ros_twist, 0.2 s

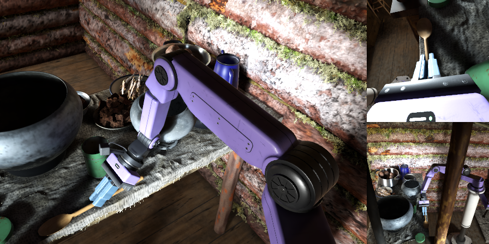R 487 122 18, -4 78 -63, 100 6 0, 10. Camera -17 235 701, 61 -46 -65, -58 -82 4

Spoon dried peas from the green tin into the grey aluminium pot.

twist: {linear: {x: -0.003, y: -0.003, z: 0.106}, angular: {x: -0.11, y: 0.00, z: -0.04}}
gripper: {position: 0.000}
